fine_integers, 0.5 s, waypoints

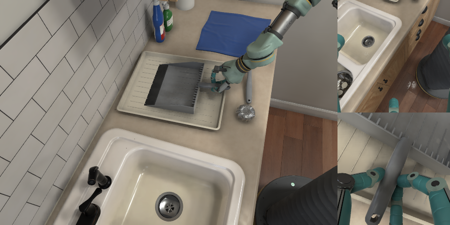R 281 -629 55, 42 -36 -83, -66 -75 0, 14, tips 0 -22 146, 7 9 142, -6 9 141. L 464 67 318, -8 -76 -64, -95 -13 28, 142, tips 0 82 147, 71 -41 147, -71 -41 147. Camera 666 -149 801, -18 -51 -84, -90 44 -7
28115,-62879,5485,26472,-9928,8000,1376,0,-2218,14608,651,924,14151,-615,931,14150,46399,6721,31845,18473,-14230,5683,14210,0,8202,14656,7111,-4104,14652,-7111,-4103,14652

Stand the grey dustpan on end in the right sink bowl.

26353,-60586,14882,28514,-10521,3221,988,0,1106,12596,-546,-1195,12712,499,-1198,12718,46389,6764,31848,18463,-14230,5701,14210,0,8202,14656,7111,-4104,14652,-7111,-4103,14652
